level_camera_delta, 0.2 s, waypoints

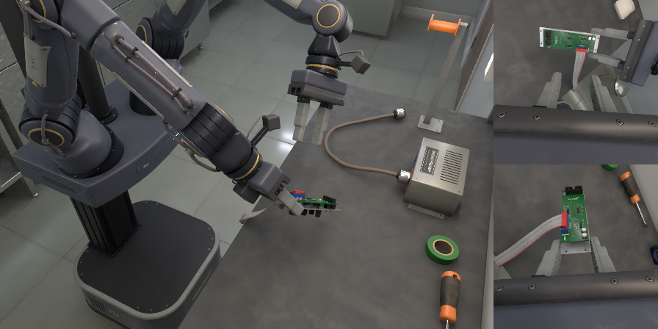R 75 576 499, 62 79 -2, 53 -43 -73, 39. L 118 505 614, -20 78 -60, -81 -47 -34, 40. Camera 1576, 0 69 73, 100 0 0

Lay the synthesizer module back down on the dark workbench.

R504500509503511495490 L509475545500500500500
